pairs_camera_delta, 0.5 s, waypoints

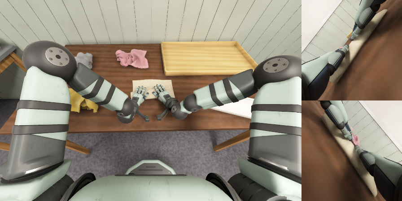R 57 -1 657, -13 23 96, -32 -93 18, 25, tips 47 87 62, 23 121 82, 3 128 86, -14 121 82. L -56 10 650, 8 23 97, -19 96 -21, 24, tips 47 -87 62, 22 -120 81, 3 -128 86, -15 -122 82. Base. Head 0 55. Camera 523, 0 -57 -82

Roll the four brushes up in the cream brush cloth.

R: position x=-1 y=-9 z=+10 rotation rx=+0.8 ry=-0.4 rz=+0.3 grip=+1 thumb thumb_x=-1 thumb_y=+0 thumb_z=+0 index index_x=+0 index_y=+0 index_z=+0 middle middle_x=+0 middle_y=+0 middle_z=+0 ring ring_x=+0 ring_y=+0 ring_z=+0 | L: position x=-1 y=-10 z=+10 rotation rx=+0.6 ry=-0.1 rz=-0.2 grip=-1 thumb thumb_x=+0 thumb_y=+0 thumb_z=+0 index index_x=+0 index_y=+0 index_z=+0 middle middle_x=+0 middle_y=+0 middle_z=+0 ring ring_x=+0 ring_y=+0 ring_z=+0 | base forward=+0 left=+0 turn_left=+0.0
